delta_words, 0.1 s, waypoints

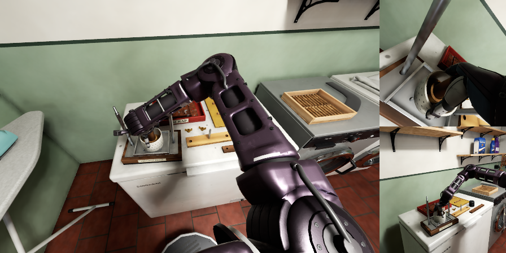R -175 473 390, 0 100 0, -8 0 100, 81, tips 13 -10 103, 18 89 103, 3 90 105, -10 88 103, -24 83 88. Base. Head -30 46. Camera 571, 0 73 69, 100 0 0

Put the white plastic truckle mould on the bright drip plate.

R right 0 ccw 1 tipright 1t500499500i500502499m500501499r500502499l500501500 B499500500 E504501
